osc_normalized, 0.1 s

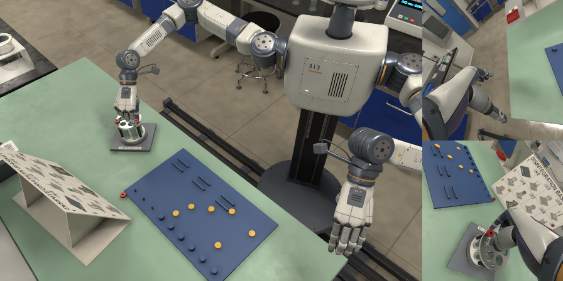R 347 -632 122, 1 0 -100, 97 25 1, 9, tips 15 30 125, 15 63 126, 7 45 70, -10 41 62, -22 41 56. L 608 112 230, 0 0 -100, -100 0 0, 96, tips 15 12 123, 21 -106 124, 4 -106 125, -13 -107 122, -28 -104 102. Base. Camera 1084 14 1008, -61 -28 -74, -37 93 -6

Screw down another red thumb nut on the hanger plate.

[0.000, 0.000, 0.000, 0.000, 0.000, 0.000, 0.74, -0.028, 0.005, 0.000, 0.030, -0.005, 0.000, 0.000, 0.000, 0.000, 0.000, 0.000, 0.000, 0.000, 0.000, 0.000, 0.000, 0.000, 0.000, 0.000, 0.000, 0.000, -1.00, 0.000, 0.000, 0.000, 0.000, 0.000, 0.000, 0.000, 0.000, 0.000, 0.000, 0.000, 0.000, 0.000, 0.000, 0.000, 0.000, 0.000, 0.000]
